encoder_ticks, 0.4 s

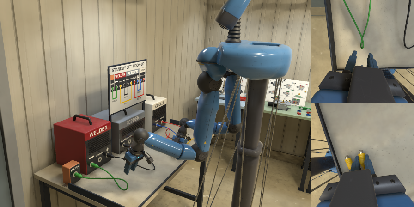R joints -6 -16 107 26 -83 -73, 351 -90 859, 9 45 -89, 98 -22 -1, 17. L joints 38 -2 119 16 -103 -48, 408 398 982, 33 -8 -94, -25 -97 0, 34. Torso joints 785. Base. Camera -243 1452 1713, 42 -86 -29, -89 -45 3
1980,1862,3268,2345,1107,1218,17,2484,2023,3397,2231,873,1507,34,785,0,0,2048

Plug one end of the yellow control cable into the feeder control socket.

1947,1865,3358,2334,1043,1299,0,2484,2023,3396,2231,873,1507,34,785,0,0,2048
